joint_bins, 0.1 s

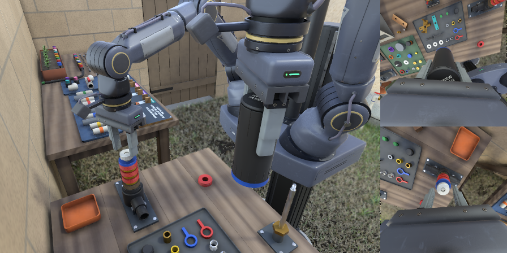R joints -29 60 -14 50 -7 79 173, 598 -6 198, 0 0 -100, 51 -86 0, 46. L joints -40 23 -54 73 -2 89 146, 469 294 371, 0 0 -100, -38 -93 0, 57. Torso joints 575. Base. Camera 694 496 556, -42 -74 -52, -87 49 0

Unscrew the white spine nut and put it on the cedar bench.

128 129 128 130 128 125 128 106 128 128 128 128 128 128 128 110 128 128 128 128
